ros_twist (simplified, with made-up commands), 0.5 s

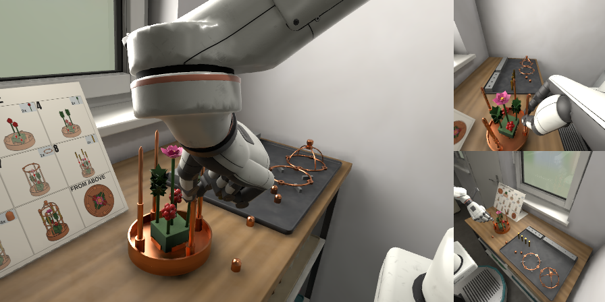R 481 97 160, 47 -17 -87, -33 -94 0, 0, tips 21 54 177, 23 76 179, 9 63 89, -15 61 80, -31 59 73. Base. Camera 228 486 412, 44 -82 -36, -86 -50 11

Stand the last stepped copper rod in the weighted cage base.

twist: {linear: {x: 0.002, y: -0.001, z: -0.037}, angular: {x: 0.01, y: 0.01, z: 0.00}}
gripper: {position: 0.000}
thumb: {thumb_x: 0.000, thumb_y: 0.000, thumb_z: 0.000}
index: {index_x: 0.000, index_y: 0.000, index_z: 0.000}
middle: {middle_x: 0.000, middle_y: 0.000, middle_z: 0.000}
ring: {ring_x: 0.000, ring_y: 0.000, ring_z: 0.000}
little: {little_x: 0.000, little_y: 0.000, little_z: 0.000}
cmd_vel: {linear: {x: 0.000, y: 0.000}, angular: {z: 0.000}}
